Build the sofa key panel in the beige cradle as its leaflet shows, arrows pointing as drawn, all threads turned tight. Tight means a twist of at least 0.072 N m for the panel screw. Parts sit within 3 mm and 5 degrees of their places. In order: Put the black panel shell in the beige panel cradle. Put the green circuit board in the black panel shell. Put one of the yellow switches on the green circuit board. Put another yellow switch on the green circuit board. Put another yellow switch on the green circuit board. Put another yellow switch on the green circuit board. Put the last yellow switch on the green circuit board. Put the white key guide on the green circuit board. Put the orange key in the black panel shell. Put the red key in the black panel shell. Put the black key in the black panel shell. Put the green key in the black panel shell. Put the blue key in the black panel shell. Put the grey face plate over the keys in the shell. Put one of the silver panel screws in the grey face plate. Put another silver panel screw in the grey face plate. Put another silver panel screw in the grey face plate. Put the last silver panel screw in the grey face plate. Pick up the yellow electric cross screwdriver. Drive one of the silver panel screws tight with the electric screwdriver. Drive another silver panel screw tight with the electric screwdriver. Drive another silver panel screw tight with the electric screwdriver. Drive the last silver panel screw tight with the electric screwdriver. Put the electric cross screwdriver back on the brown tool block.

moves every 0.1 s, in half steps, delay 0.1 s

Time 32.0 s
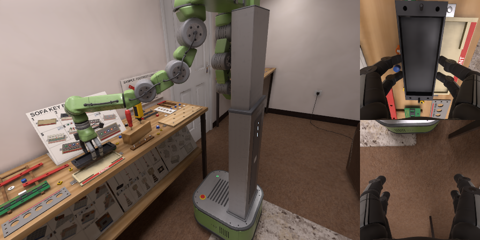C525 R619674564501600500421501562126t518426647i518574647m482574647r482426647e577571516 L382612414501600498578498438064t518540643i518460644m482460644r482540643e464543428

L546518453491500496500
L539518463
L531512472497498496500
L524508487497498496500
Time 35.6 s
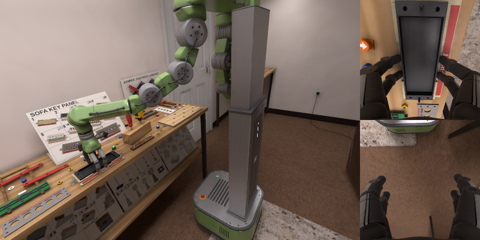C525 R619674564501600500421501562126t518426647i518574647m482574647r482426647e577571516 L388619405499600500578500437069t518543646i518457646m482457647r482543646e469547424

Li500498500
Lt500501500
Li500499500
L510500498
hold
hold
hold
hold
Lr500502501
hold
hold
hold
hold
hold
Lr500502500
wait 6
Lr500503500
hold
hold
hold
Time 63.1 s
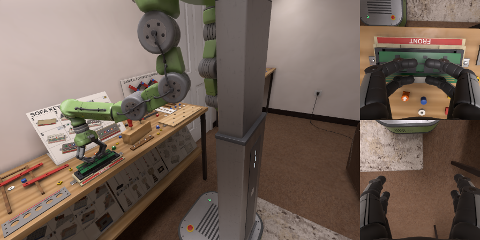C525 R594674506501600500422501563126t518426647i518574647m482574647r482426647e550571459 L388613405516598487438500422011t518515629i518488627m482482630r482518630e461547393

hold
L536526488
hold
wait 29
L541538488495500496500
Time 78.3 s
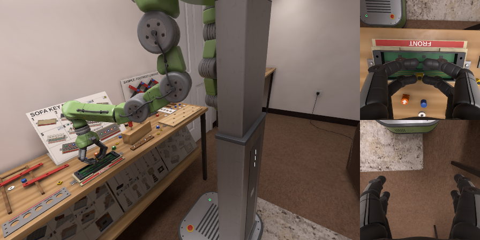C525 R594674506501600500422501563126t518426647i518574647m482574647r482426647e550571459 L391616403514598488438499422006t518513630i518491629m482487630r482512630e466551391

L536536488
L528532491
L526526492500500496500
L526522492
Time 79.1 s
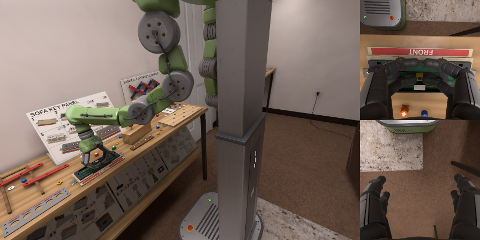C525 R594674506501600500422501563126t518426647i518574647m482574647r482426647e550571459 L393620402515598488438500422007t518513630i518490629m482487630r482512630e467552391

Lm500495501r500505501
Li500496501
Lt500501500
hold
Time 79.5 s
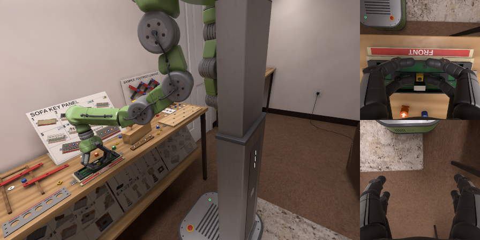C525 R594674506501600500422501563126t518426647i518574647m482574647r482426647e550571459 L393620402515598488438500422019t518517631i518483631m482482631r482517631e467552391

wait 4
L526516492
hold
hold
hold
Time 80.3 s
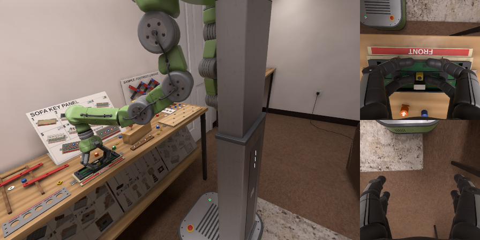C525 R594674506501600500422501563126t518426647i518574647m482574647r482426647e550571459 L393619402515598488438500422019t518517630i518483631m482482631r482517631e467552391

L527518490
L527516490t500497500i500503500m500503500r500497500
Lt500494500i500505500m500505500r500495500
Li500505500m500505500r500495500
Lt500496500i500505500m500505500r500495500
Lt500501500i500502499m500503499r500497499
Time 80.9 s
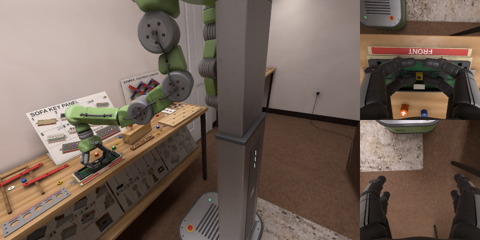C525 R594674506501600500422501563126t518426647i518574647m482574647r482426647e550571459 L393619402515598488438500422009t518512630i518487631m482487631r482513631e467552391

Lt500500499i500503498m500503498r500497498
Lt500501500i500501500m500501499r500499499
Lt500499499i500503499m500504498r500496498
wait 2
L528518493
hold
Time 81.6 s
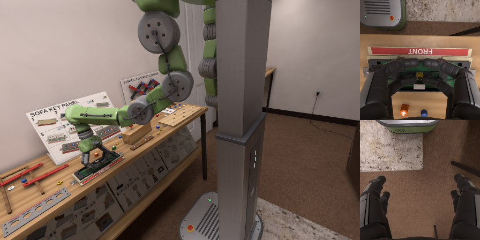C525 R594674506501600500422501563126t518426647i518574647m482574647r482426647e550571459 L393619402515598488438500422004t518512629i518491629m482488631r482512631e467552391

L525518494
L526520492
hold
hold
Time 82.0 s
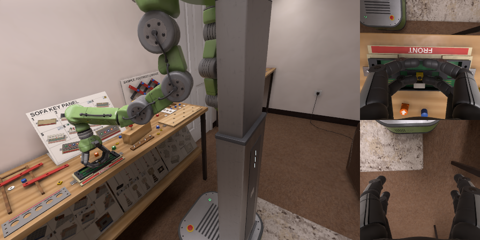C525 R594674506501600500422501563126t518426647i518574647m482574647r482426647e550571459 L392619403515598488438500422004t518512629i518491629m482488631r482512631e466552391

L528520491
Lt500501501i500498501m500502499r500498499
Lt500504501i500494501m500498499r500502499
Lt500506501i500491501m500495500r500505500
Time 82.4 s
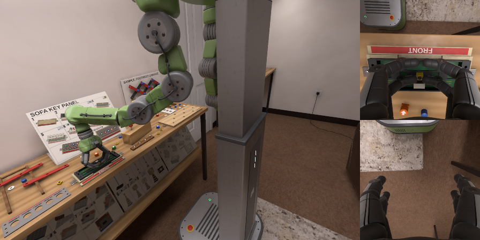C525 R594674506501600500422501563126t518426647i518574647m482574647r482426647e550571459 L392619403515598488438500422007t518513630i518490630m482487631r482512631e466552391

Lr500506500
hold
Lr500502500
hold
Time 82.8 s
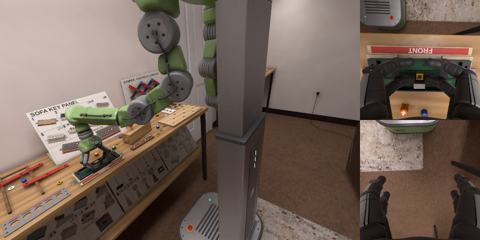C525 R594674506501600500422501563126t518426647i518574647m482574647r482426647e550571459 L392619403515598488438500422019t518518631i518483630m482483631r482518631e466552391

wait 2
L528504491
L529490489t500502500i500498500m500497500r500502500
L526484488500508496500t500504500i500496500m500495500r500504500
L523490484499522493500i500496500
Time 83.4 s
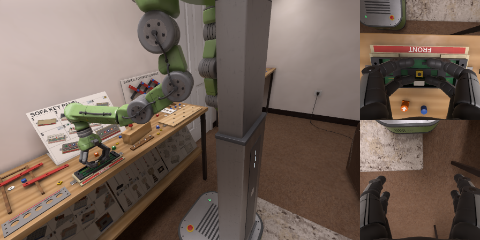C525 R594674506501600500422501563126t518426647i518574647m482574647r482426647e550571459 L392615402514598488437499422021t518518630i518482630m482482631r482518631e467550391

L514500480499542493500
L505510476499558493500
L497518472501568494500
L492520470501572494500
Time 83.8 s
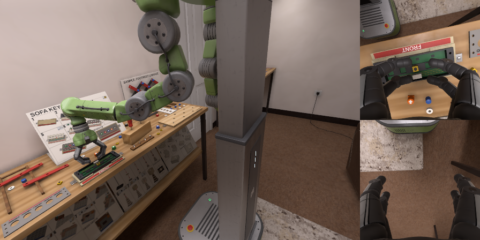C525 R594674506501600500422501563126t518426647i518574647m482574647r482426647e550571459 L387610400510598483415500448027t518522630i518478630m482478631r482522631e464547391

L489520471501574494500
Re502502490 L489520471500574496500e437484517
L489520473502572496500
L489522473502572496500
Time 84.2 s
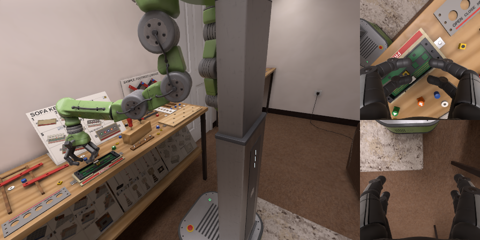C525 R594674506501600500422501563126t518426647i518574647m482574647r482426647e550572458 L378610395501598480400501500027t518522630i518478630m482478631r482522631e462544391

L489524473500574496500
L489526471500574496500
L487524472502574496500
L486526474502572496500
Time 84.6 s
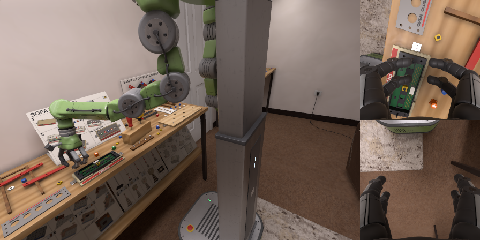C525 R594674506501600500422501563126t518426647i518574647m482574647r482426647e550572458 L371610391492598482411501546027t518522630i518478630m482478631r482522631e460543389

L483526475502572496500
L484526473504572497500
L483522475503570499500
L482518476502568501500
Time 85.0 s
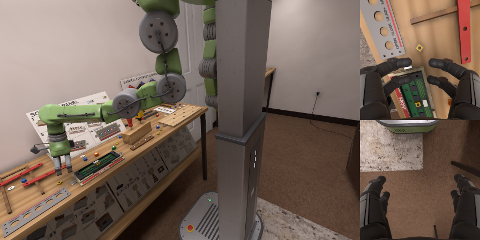C525 R594674506501600500422501563126t518426647i518574647m482574647r482426647e550572458 L361612386485598491453501588027t518522630i518478630m482478631r482522631e454542386

L485512480500560500500
L492514483501546498500
L496516485501530498500
L498514486500516500500
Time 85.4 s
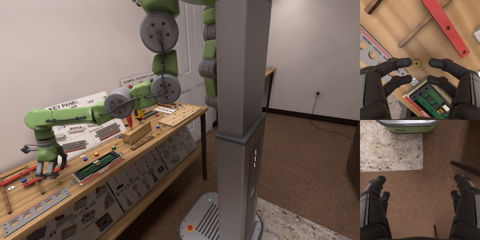C525 R594674506501600500422501563126t518426647i518574647m482574647r482426647e550572458 L353612383482598498491500600027t518522630i518478630m482478631r482522631e448539383

L507512490
hold
hold
hold
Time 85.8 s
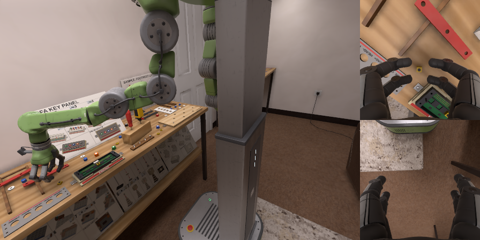C525 R594674506501600500422501563126t518426647i518574647m482574647r482426647e550572458 L351612382481598499495500600027t518522630i518478630m482478631r482522631e447539383

L521508497
hold
L521520497t500498500i500501500m500502500r500498500
L521538497t500496499i500503499m500504498r500496498
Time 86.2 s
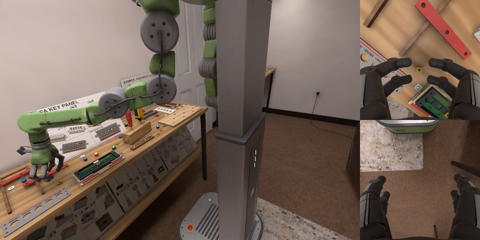C525 R594674506501600500422501563126t518426647i518574647m482574647r482426647e550572458 L350612382481598499495500600027t518522630i518478630m482478631r482522631e447539382

L521548497501502498500t500498500i500501500m500501500r500499500
L521546497t500498499i500503499m500503499r500497499
L521538497
L520530496
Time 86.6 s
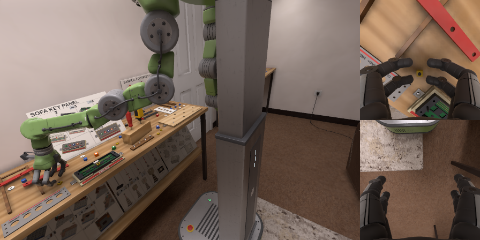C525 R594674506501600500422501563126t518426647i518574647m482574647r482426647e550572458 L351620382482598499496500600022t518519630i518480630m482481630r482519630e445542382

L521520497t500501501i500500501m500500501r500501501
Lr500501501
L521504499
Lt500498500i500502500m500503500r500498500
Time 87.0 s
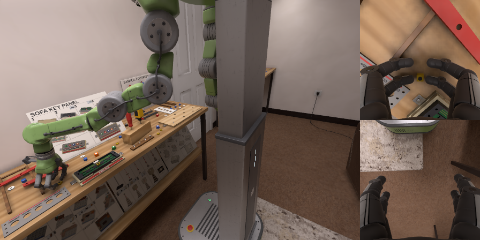C525 R594674506501600500422501563126t518426647i518574647m482574647r482426647e550572458 L350623381482598499496500600022t518519630i518481631m482481631r482519631e444542382

Lt500495500i500505500m500505500r500495500
Lt500495500m500505500
Lt500496500i500505500m500505500r500495500
Lt500497500i500505500m500505500r500495500
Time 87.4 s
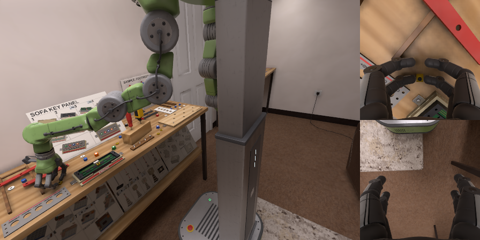C525 R594674506501600500422501563126t518426647i518574647m482574647r482426647e550572458 L350623381482598499496500600013t518514630i518485630m482486631r482514631e444542382

Lt500497500
Lt500499500i500501500m500501500r500499500
Lt500501499i500502499m500503498r500497498
hold
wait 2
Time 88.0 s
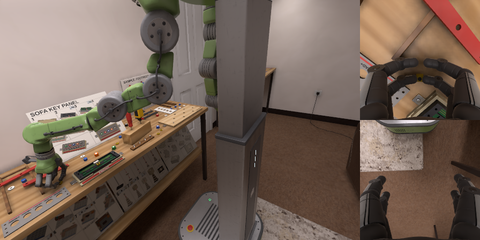C525 R594674506501600500422501563126t518426647i518574647m482574647r482426647e550572458 L350623381482598499496500600007t518513630i518490630m482488630r482512630e444542382

L523492498
L523478498
L521464497
L529464498500494500500
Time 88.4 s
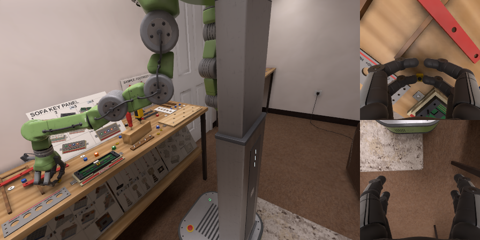C525 R594674506501600500422501563126t518426647i518574647m482574647r482426647e550572458 L350619382481598499496500600007t518513630i518490630m482488630r482512630e445541382

L539468503501478498500
L555482506500462496500
L575504511501448494500
L589520513501438494500
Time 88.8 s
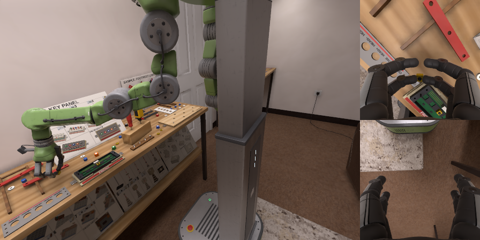C525 R594674506501600500422501563126t518426647i518574647m482574647r482426647e550572458 L355609383481598495471500596007t518513630i518490630m482488630r482512630e452541384

L594532515501436494500
L597540514499440493500
L590544511500446491500
L578540508499456493500
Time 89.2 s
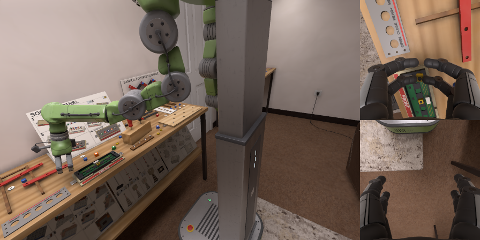C525 R594674506501600500422501563126t518426647i518574647m482574647r482426647e550572458 L367609386484598488437499577007t518513630i518490630m482488630r482512630e461544387

L565536504501470494500
L553532500501482494500
L543528498501490494500
L535526496
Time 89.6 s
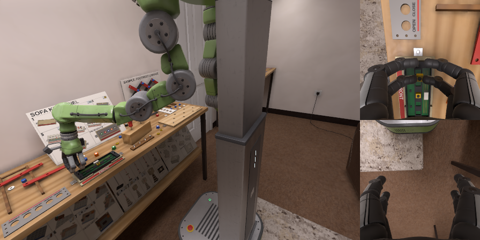C525 R594674506501600500422501563126t518426647i518574647m482574647r482426647e550572458 L375612388487598485422500563007t518513630i518490630m482488630r482512630e467547388

hold
hold
hold
hold
L522528495
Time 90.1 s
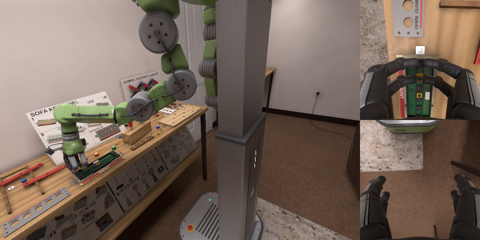C525 R594674506501600500422501563126t518426647i518574647m482574647r482426647e550572458 L375613388488598485422500562007t518513630i518490630m482488630r482512630e467547388

L521538492
L519540491
L517534492501498498500
L518530495
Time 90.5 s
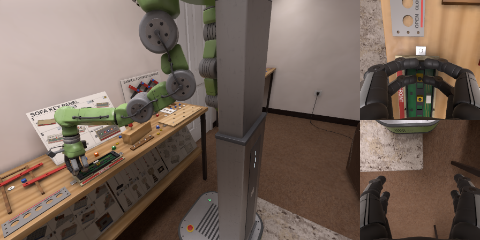C525 R594674506501600500422501563126t518426647i518574647m482574647r482426647e550572458 L375616388489598485422500562007t518513630i518490630m482488630r482512630e467548388

L518526495
L520524496
L520522494
L520520494
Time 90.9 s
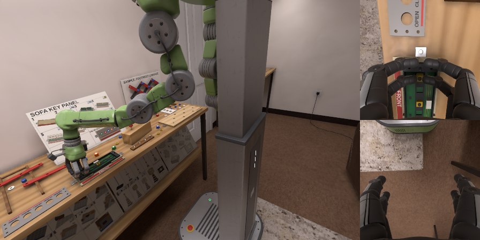C525 R594674506501600500422501563126t518426647i518574647m482574647r482426647e550572458 L375619388488598485421500562007t518513630i518490630m482488630r482512630e467549388

hold
Lt500501500i500498500m500501499r500499499
Lt500503501i500495501m500498500r500502500
Lt500504501i500493501m500495500r500505500
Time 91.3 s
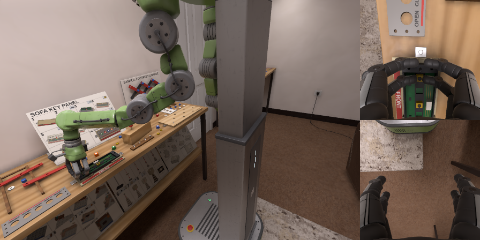C525 R594674506501600500422501563126t518426647i518574647m482574647r482426647e550572458 L375620388488598485421500562008t518514630i518489630m482488630r482512630e467549388

hold
hold
hold
Li500499500
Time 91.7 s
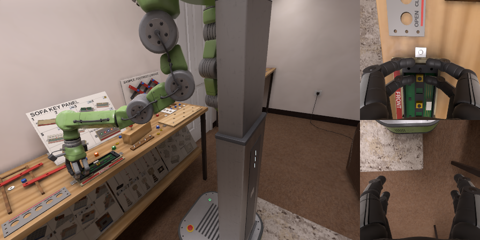C525 R594674506501600500422501563126t518426647i518574647m482574647r482426647e550572458 L375620388488598485421500562019t518518631i518483631m482483631r482517630e467549388

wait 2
L520500496
L521484497t500502500i500497500m500497500r500503500
L530476503500494496500t500504500i500495500m500495500r500505500
L545482512501488494500t500504500i500496500
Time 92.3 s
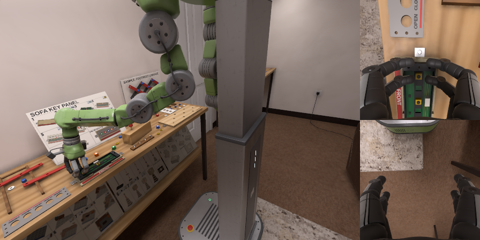C525 R594674506501600500422501563126t518426647i518574647m482574647r482426647e550572458 L375615388488598485421499561021t518518631i518481631m482482631r482518630e467547388

L565494530501478494500
L585508544500468491500
L593520548500466491500
L592528543500468491500
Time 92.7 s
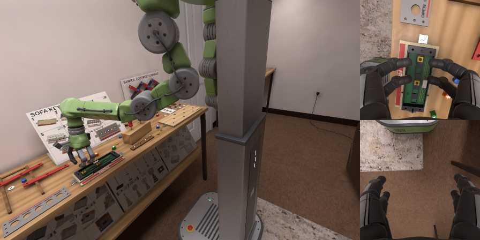C525 R594674506501600500422501563126t518426647i518574647m482574647r482426647e550572458 L383608397491598484411499546027t518522631i518478631m482478631r482522630e474547390

L588534534500470491500
L576534527502476492500
L566536515500484491500
L558534509500490491500
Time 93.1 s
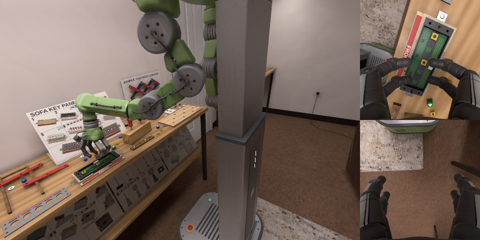C525 R594674506501600500422501563126t518426647i518574647m482574647r482426647e550572458 L393609406495598484404499528027t518522631i518478631m482478631r482522630e479548391

L547528500
L537526491
hold
hold
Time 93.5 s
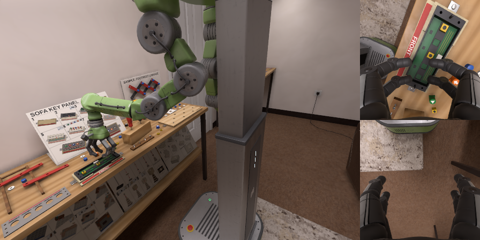C525 R594674506501600500422501563126t518426647i518574647m482574647r482426647e550572458 L396610408496599483403500525027t518522631i518478631m482478631r482522630e480549391

hold
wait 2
L527522489
hold
L530524488
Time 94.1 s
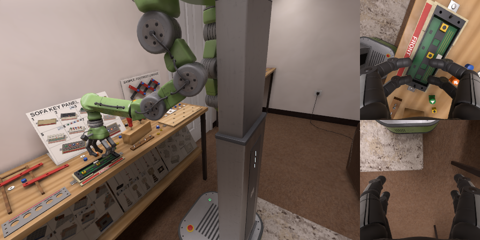C525 R594674506501600500422501563126t518426647i518574647m482574647r482426647e550572458 L396610408496599484403501525027t518522631i518478631m482478631r482522630e480549391

hold
R505502498 L530522488e450498521
R505492498 L530514488e450490521
R505476498e501474489 L533500487e450476521
R506462496e499462488 L535486486e450464521
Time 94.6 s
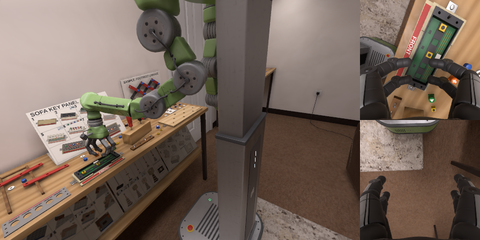C525 R594672506501600500422501563126t518426647i518574647m482574647r482426647e551570459 L396609409496599484403500525027t518522631i518478631m482478631r482522630e480547391

R506452496e499454488 L538478485e453456520
R505450498e499450488 L541478484497500492500e453456520
R505454498e502452490 L543486483e450460521
R505466498e505454494 L543496483e450466521
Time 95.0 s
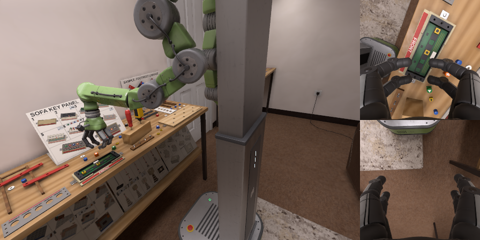C525 R594661506501600500422501563126t518426647i518574647m482574647r482426647e550561458 L395597409496599483403500525027t518522631i518478631m482478631r482522630e480537391

R505482498e505470494 L543514483e451482519
hold
hold
hold
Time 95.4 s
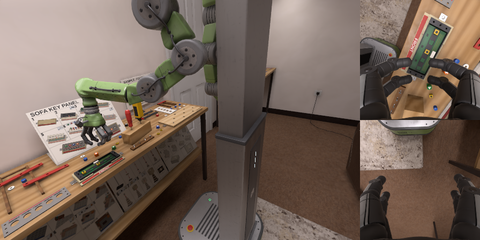C525 R594658506501600500422501563126t518426647i518574647m482574647r482426647e550555459 L396594408496599483403500525027t518522631i518478631m482478631r482522630e480531391

hold
L543530487497496492500
L557530507498480490500
L572530529500464491500
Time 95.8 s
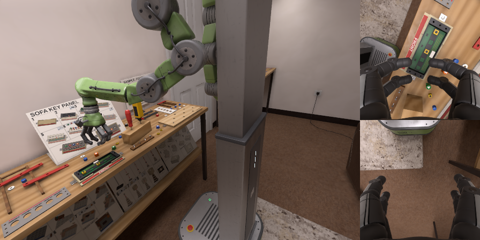C525 R594658506501600500422501563126t518426647i518574647m482574647r482426647e550555459 L396594410497599483402500520027t518522631i518478631m482478631r482522630e480531391

L587530550500448491500
L598532559498436490500
L605534560497432492500
L610540558499430493500
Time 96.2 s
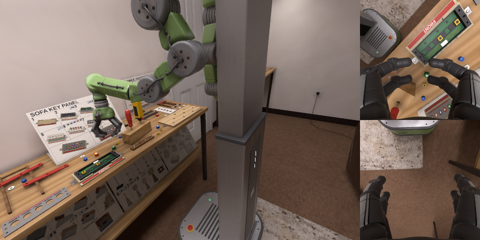C525 R594658506501600500422501563126t518426647i518574647m482574647r482426647e550555459 L407593427503599485403499476027t518522631i518478631m482478631r482522630e481533394

L612542554499430493500
L610544549498430495500
L602544541500436496500
L592542534499444497500
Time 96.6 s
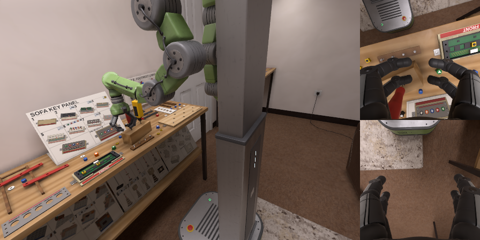C525 R594658506501600500422501563126t518426647i518574647m482574647r482426647e550555459 L420595442507599490423499436027t518522631i518478631m482478631r482522630e484536394

L582540527499456497500
L577540525499468497500
L582544536499484497500
L592546549501494498500
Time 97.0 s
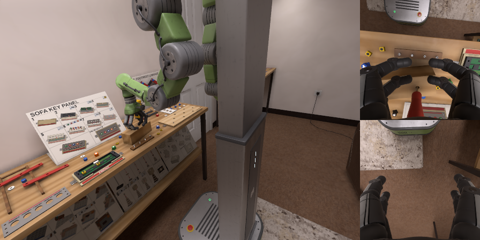C525 R594658506501600500422501563126t518426647i518574647m482574647r482426647e550555459 L434600452508599493444499417027t518522631i518478631m482478631r482522630e488541393

L590548553
L577544552
L565536546503502499500
L552530540
